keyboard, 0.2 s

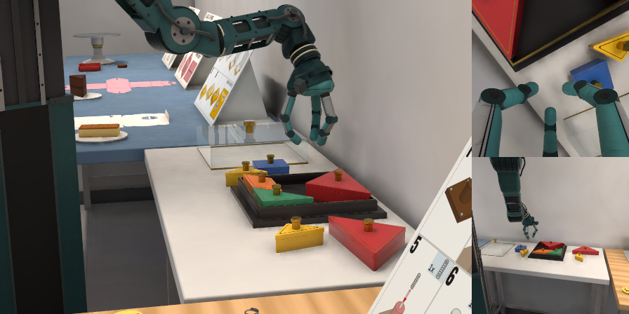R 150 345 1613, 0 100 -1, -66 1 75, 40, tips 0 -28 153, 25 14 152, -25 14 152. Base. Camera 439, 0 23 97, 100 2 0

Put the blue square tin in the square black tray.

> a7 f7 w28 q4
